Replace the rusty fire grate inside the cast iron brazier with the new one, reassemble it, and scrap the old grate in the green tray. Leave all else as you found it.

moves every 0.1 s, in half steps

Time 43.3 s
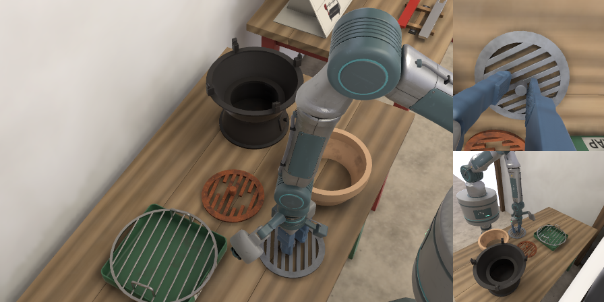C551 R528804416500600500428500431024e550647411

R504498501
R503496500
R503496500500500500478
hold
hold
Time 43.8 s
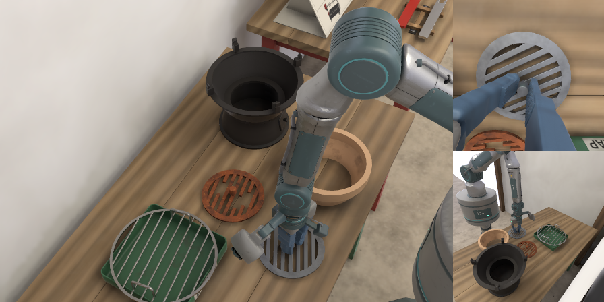C551 R529804416500600500428500431017e550647411

hold
hold
hold
R503476500
R501450501
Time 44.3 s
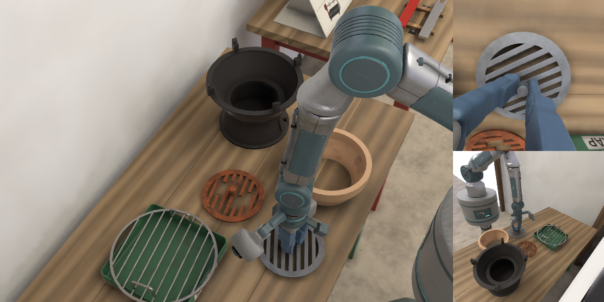C551 R529801416500600500428500431017e551646411

R501418504
R500398508
R500386517
R497384528
R494390542
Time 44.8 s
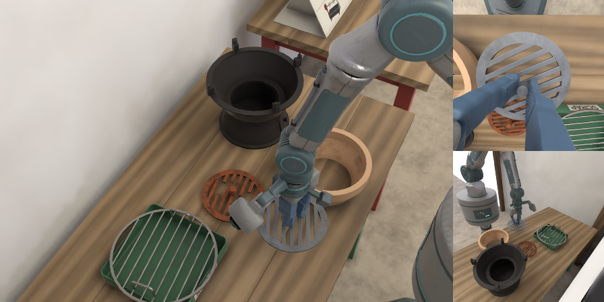C551 R528776420500600500428500431017e565627410

R491396556
R488406571
R487414580
R485426590
R484436597
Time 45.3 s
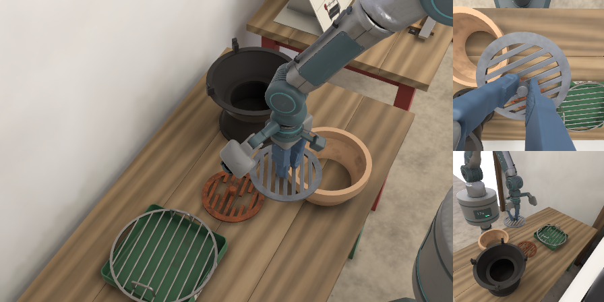C551 R525754440500600499428500431017e579617416

R482448605
R482458607
R482466610
R482472610
R482476613
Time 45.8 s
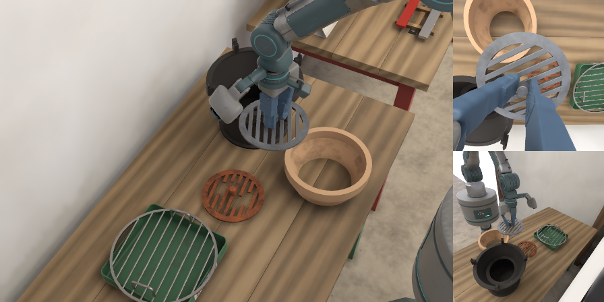C551 R520746468500600499428500431017e581620427

R482480613
R482482613
R482484613
R482486613
R484490612
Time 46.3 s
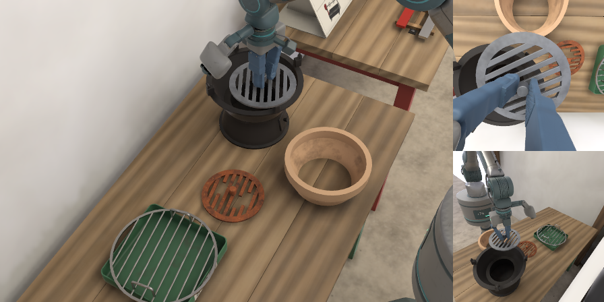C551 R514743498500600499428500431017e578631442

R482498607
R484506600
R488518573
R494522545
R497514517
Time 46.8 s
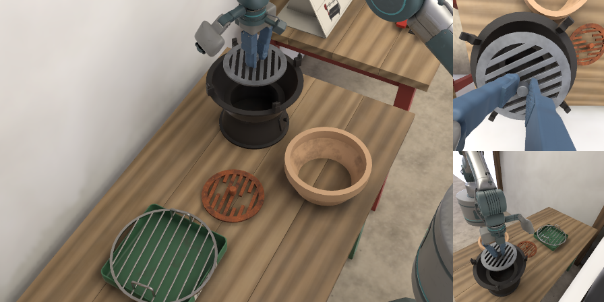C551 R511748518500600499428500431017e574647454

hold
hold
hold
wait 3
R501496496
hold
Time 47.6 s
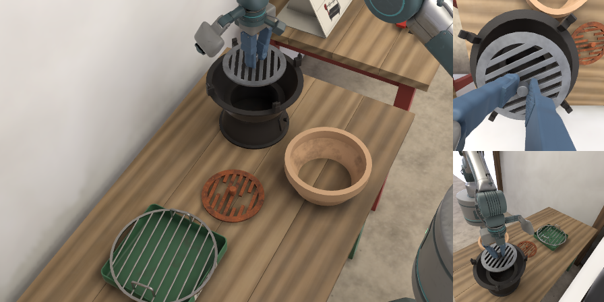C551 R511748518500600500428500431017e574647455

hold
hold
R504520499
R504548499
R506574497
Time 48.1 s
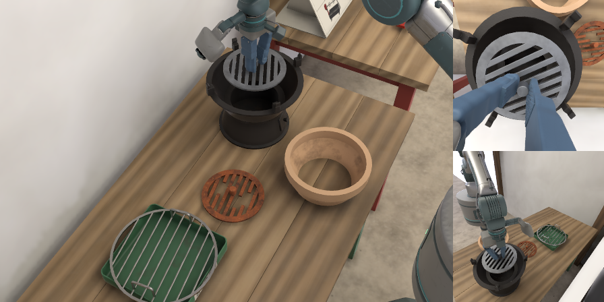C551 R511754517500600500428500431017e573650456

R503576500
R504574499
R503566497
R503554497
R503542497
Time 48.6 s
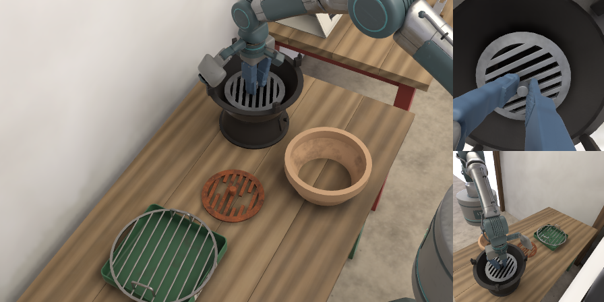C551 R511773518500600500428500431017e569660459

R501528499
R501516499
R501506499
R503498497
hold
hold
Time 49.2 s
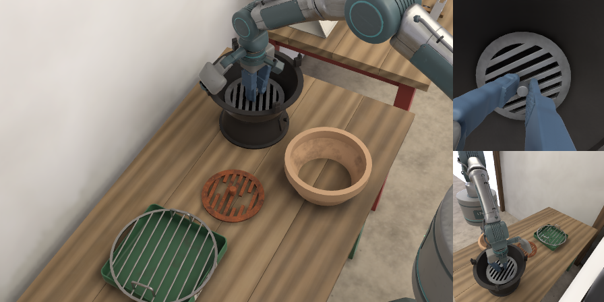C551 R511778518500600500428500431017e569663460

R503500497500500500515
hold
hold
hold
R500488497500500500508
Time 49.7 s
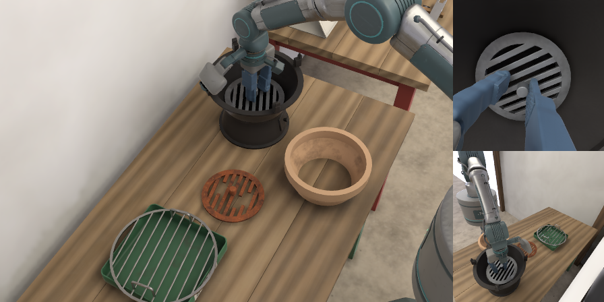C551 R511778517500600500428500431037e569663460

R499470496
R499442496
R500416497
R499398499
R501390499
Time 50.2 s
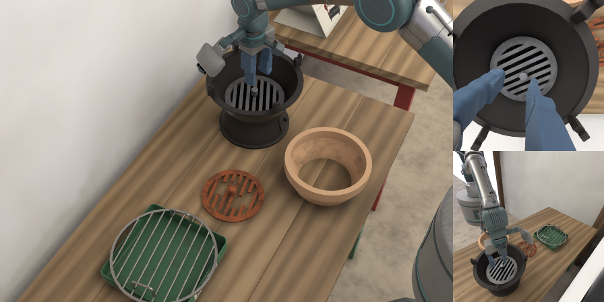C551 R511760517499600500428500431040e571654457

R510390493
R526394486497500500500
R550416474494500503500
R577448461493500507500
R597478453491500508500
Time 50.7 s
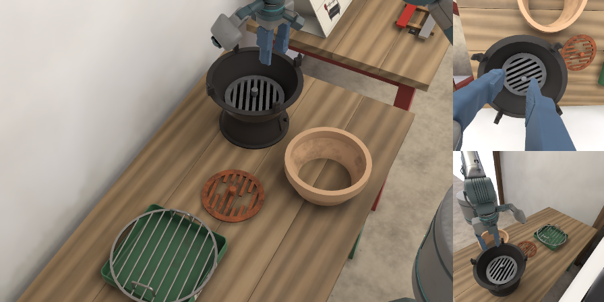C551 R522740511496600497428495431040e581635451

R601498449491500508500
R599512450490500507500
R598520448489500508500
R597526450489500508500
R595530448491500508500
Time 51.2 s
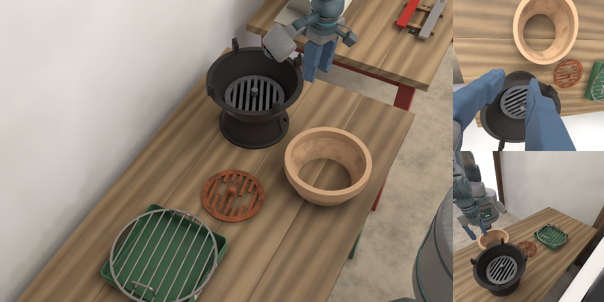C551 R547745498488599488429483432040e597621446

R592538451493500507500
R588546453491500506500
R582558455491500506500
R575568460491500506500
R564578465494500506500
